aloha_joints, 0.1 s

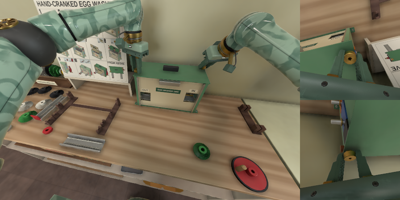R joints 101 30 -68 77 98 -92 49, 712 -158 224, 54 23 -81, -38 92 1, 25. L joints 121 22 -94 65 146 -122 58, 618 161 221, 0 0 -100, 45 89 0, 24. Torso joints 219. Base. Head 11 45. Camera 200 16 454, 69 13 -71, 19 -98 0
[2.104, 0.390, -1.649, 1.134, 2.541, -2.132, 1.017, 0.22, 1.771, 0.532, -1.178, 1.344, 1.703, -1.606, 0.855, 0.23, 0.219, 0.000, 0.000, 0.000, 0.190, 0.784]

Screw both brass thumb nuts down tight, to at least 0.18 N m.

[2.032, 0.393, -1.511, 1.136, 2.508, -2.239, 0.570, 0.16, 1.864, 0.429, -1.341, 1.343, 1.594, -1.799, 1.561, 0.15, 0.219, 0.000, 0.000, 0.000, 0.190, 0.785]
